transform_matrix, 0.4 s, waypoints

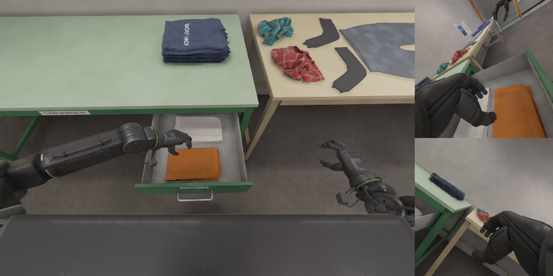R 341 -385 868, 55 13 -82, 83 0 56, 36, tips 13 15 104, 18 63 105, 3 63 105, -10 64 102, -23 66 92. L 389 94 802, 0 -17 -99, -52 84 -15, 38, tips 13 -14 104, 18 -64 105, 3 -65 105, -10 -65 102, -23 -67 92. Base. Head 0 60. Camera 119 -1 1366, 50 0 -87, 0 -100 0
right matrix: -0.071 0.829 0.555 0.341 0.991 -0.005 0.134 -0.385 0.113 0.559 -0.821 0.868; gripper: 0.036; thumb: 0.013 0.015 0.104; index: 0.018 0.063 0.105; middle: 0.003 0.063 0.105; ring: -0.010 0.064 0.102; little: -0.023 0.066 0.092
left matrix: -0.853 -0.522 0.003 0.389 -0.515 0.841 -0.168 0.094 0.085 -0.145 -0.986 0.802; gripper: 0.038; thumb: 0.013 -0.014 0.104; index: 0.018 -0.064 0.105; middle: 0.003 -0.065 0.105; ring: -0.010 -0.065 0.102; little: -0.023 -0.067 0.092
base: 0.000 0.000 0.000
head: 0.000 1.050

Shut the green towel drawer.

right matrix: -0.071 0.829 0.555 0.341 0.991 -0.005 0.134 -0.385 0.113 0.560 -0.821 0.868; middle: 0.004 0.063 0.105
left matrix: -0.738 -0.667 0.099 0.344 -0.670 0.710 -0.215 0.100 0.073 -0.225 -0.972 0.800; gripper: 0.026; thumb: 0.013 -0.019 0.104; index: 0.018 -0.057 0.105; middle: 0.003 -0.057 0.105; ring: -0.010 -0.059 0.102; little: -0.023 -0.060 0.092
